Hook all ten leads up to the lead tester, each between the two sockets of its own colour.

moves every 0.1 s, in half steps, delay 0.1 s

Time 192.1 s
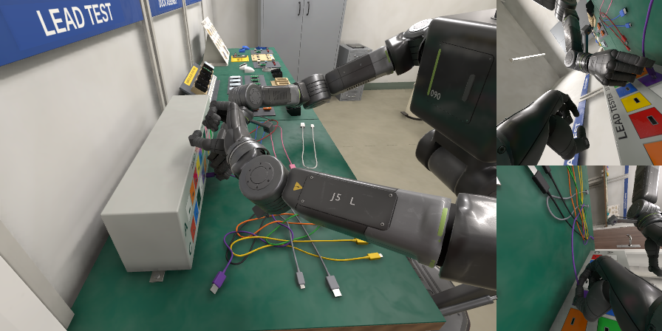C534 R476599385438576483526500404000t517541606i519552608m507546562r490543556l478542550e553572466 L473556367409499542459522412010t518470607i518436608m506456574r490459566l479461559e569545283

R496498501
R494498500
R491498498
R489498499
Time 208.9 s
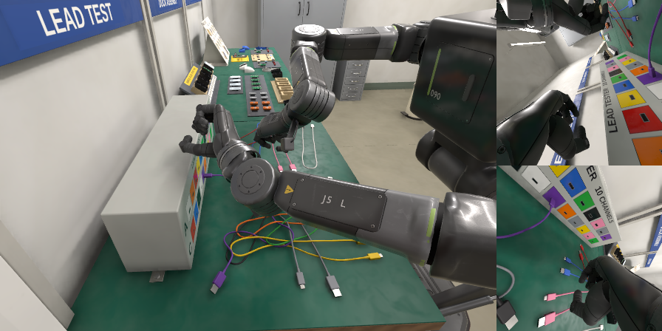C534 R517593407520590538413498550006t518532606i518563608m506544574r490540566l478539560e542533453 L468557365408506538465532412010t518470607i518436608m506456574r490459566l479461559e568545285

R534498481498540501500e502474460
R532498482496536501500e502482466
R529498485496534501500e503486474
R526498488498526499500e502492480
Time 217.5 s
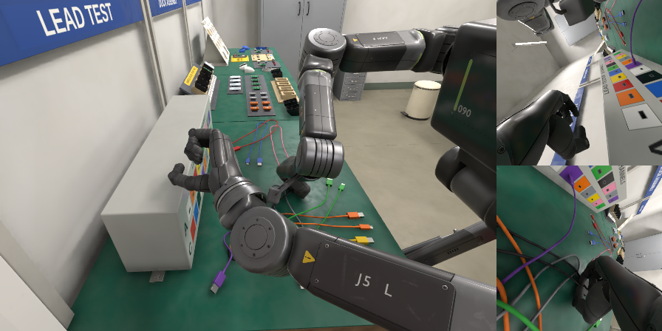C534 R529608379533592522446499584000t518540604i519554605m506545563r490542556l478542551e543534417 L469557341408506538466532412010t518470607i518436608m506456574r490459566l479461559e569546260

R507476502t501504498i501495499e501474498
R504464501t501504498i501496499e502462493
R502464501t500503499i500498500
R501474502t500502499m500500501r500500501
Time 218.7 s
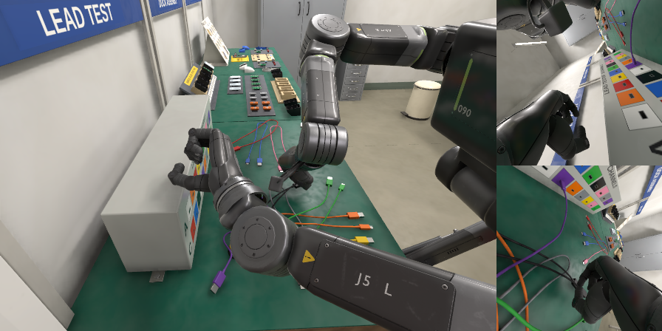C534 R530602379535591522446500584000t518538606i519553607m506544564r490542558l478542552e543526417 L469557341408506538466532412010t518470607i518436608m506456574r490459566l479461559e569546260

Rt500504498i500497499m500500501
R500496500500494500500t501508496i501493497r500500501l501499501 L501500504
R498492499500484500500t502513492i503489493 L502500508
R493488498500474500500t502516490i503487491m500501499r500500499l500500499 L502500508500502500500
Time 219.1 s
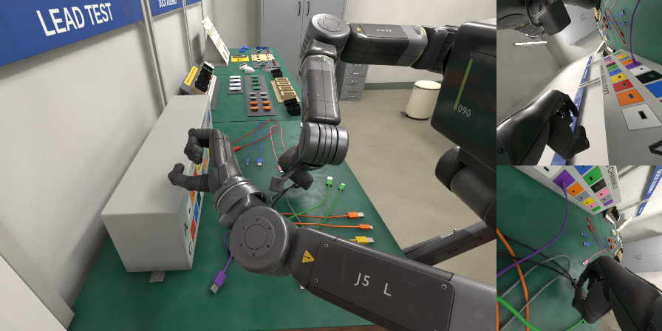C534 R530601378534591523444500583000t518539606i519552607m506544565r490542558l478541553e543526417 L469557341408506538466532412010t518470607i518436608m506456574r490459566l479461559e569546260

R491486497502466499500
R488484495502462499500m500501498r500501498
R488484495500460500500
R488484495500460500500
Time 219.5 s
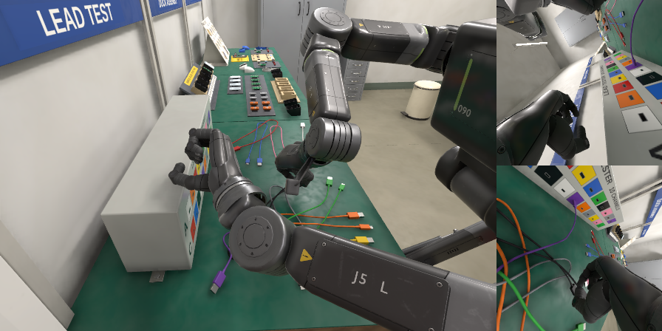C534 R527599378528591531426500568000t518539606i519552607m506545563r490543557l478541552e544523417 L469557342408506539465532412010t518470607i518436608m506456574r490459566l479461559e569546261

R486484496500460500500l500501499e504474505
R488484495500460500500e504472507
R488482495500460500500
R488484495500460500500
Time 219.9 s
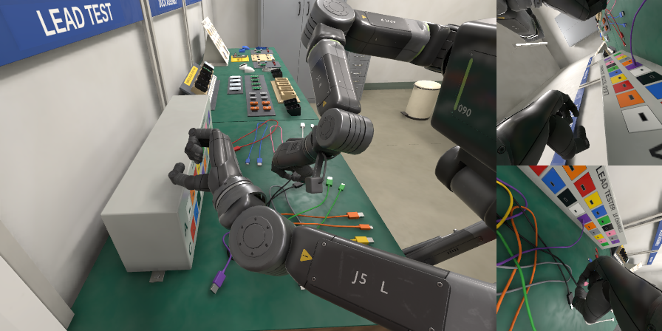C534 R524596377519591538411500545000t518539606i519552607m506545563r490543556l478542551e544518418 L469557342408506539465532412010t518470607i518436608m506456574r490459566l479461559e569546261

R486486496500460500500
R486490496502460499500
R484494494502462499500
R483496493501460502500
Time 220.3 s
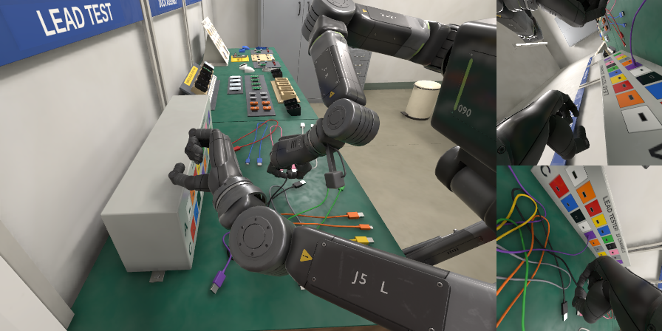C534 R520594376508590543402500519000t518539606i519552607m506545563r490543556l478542551e545515421 L469557342408506539465532412010t518470607i518436608m506456574r490459566l479461559e569546261

R483498493501460502500
R483498493500460500500
R483498493500460500500e498508528
R481498493500460500500e498510534
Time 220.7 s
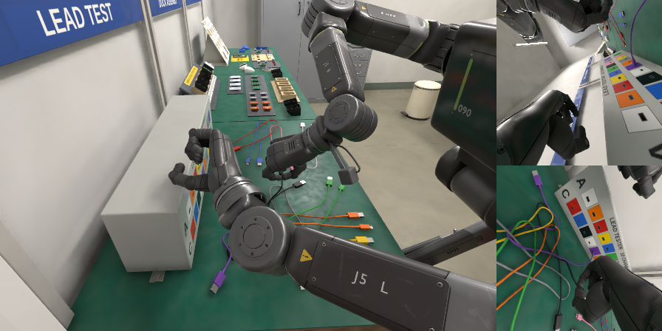C534 R516594374496590544400500491000t518539606i519552607m506545563r490543556l478542551e545513425 L469557342408506539465532412010t518470607i518436608m506456574r490459566l479461559e569546261

R484500494500462500500e499510530
R482498495501460502500
R483498493501460502500e500508535
R483498493500460500500e500518540
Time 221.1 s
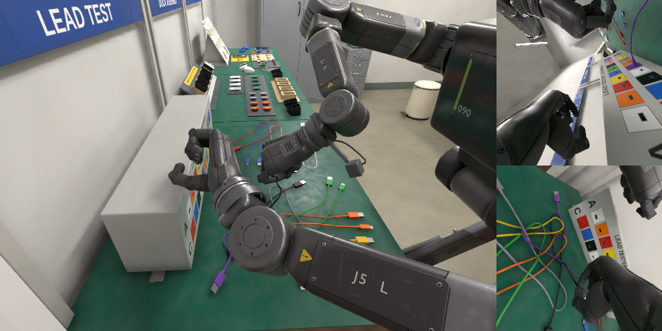C534 R512594372484589542407500464000t518539606i519552607m506545563r490543556l478542551e545514431 L469557342408506539465532412010t518470607i518436608m506456574r490459566l479461559e569546261

R483500493500460500500t502516490i503486491e500520542
R483498493500460500500t502515490i503487491
R483498493501460502500t502516490i503486491
R483498493501460502500
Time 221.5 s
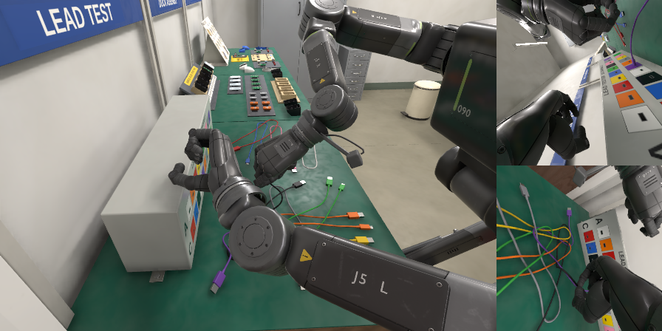C534 R508594370473589536420500440000t518539606i519552607m506545563r490543556l478542551e545517439 L469557342408506539465532412010t518470607i518436608m506456574r490459566l479461559e569546261

R484498494501460502500t503519487i504483488
R482498495500460500500t503522484i504481485
R481496493498462501500t504525481i505478482
R481496493498462501500t505527478i506476480e506496519
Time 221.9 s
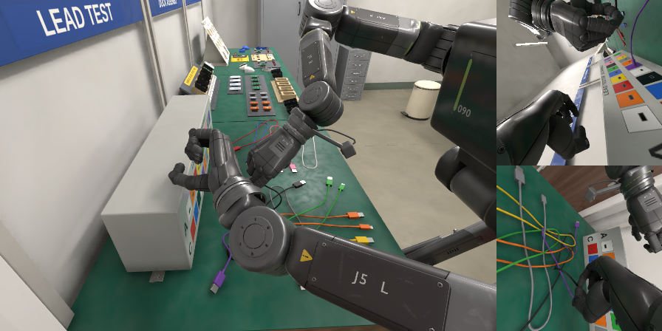C534 R503594368463589528440500420000t518540606i519552607m506545563r490543556l478542551e546517445 L469557342408506539465532412010t518470607i518436608m506456574r490459566l479461559e569546261

R483498493501460502500t505529474i506474476e506488513
R483500493501460502500t506530474i507474476
R483498493500460500500
R483498493500460500500i507473475
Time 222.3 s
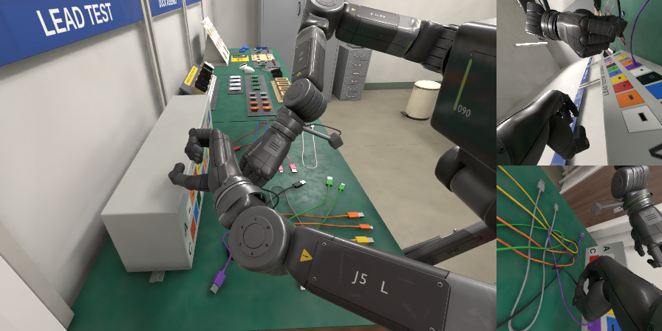C534 R499594366457588517463500407000t518541607i519552607m506545563r490543556l478542551e547515448 L469557342408506539465532412010t518470607i518436608m506456574r490459566l479461559e569546261

R483498493500460500500t506530473
R483498493501462502500e502480485
R484498494501466502500r499500499e500488487
R480504496499470502500t505526477i506475478m500500499e495516497
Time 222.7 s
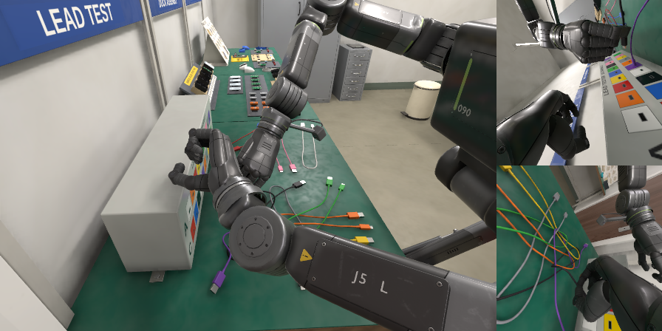C534 R495594363453588506489501401000t518541607i519552608m506545563r490543556l478542551e548511446 L469557342408506539465532412010t518470607i518436608m506456574r490459566l479461559e569546261

R467516495498478501500t504523482i505478483r500501499l500500499e487556504
R455528497498484501500t503520485i504481486m500501498r500501498e483584507
R458532498m500500499r500500499e486580502
R469522501t504523482i505479483l501500500e493552498
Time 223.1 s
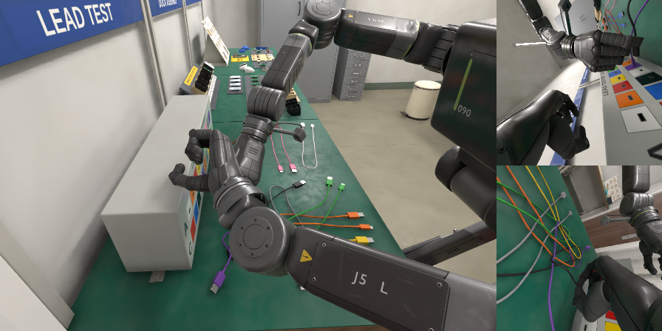C534 R488598362453588499503500400000t518540607i519552608m506546561r490544555l477542550e546520446 L469558342408506539465532412010t518470607i518436608m506456574r490459566l479461559e569546261

R485512500t504525480i505477481m500500501r500500501
Rt503521484i504480485r500501500
Rt502517488i503484489
hold
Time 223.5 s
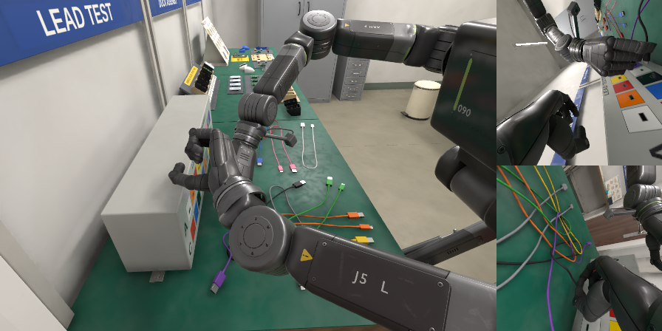C534 R485600362452588498503500400000t518540607i519552608m506546562r490544555l478542550e545526446 L469557342408506539465532412010t518470607i518436608m506456574r490459566l479461559e569546261

Rr500499500
Rl500500501
hold
hold
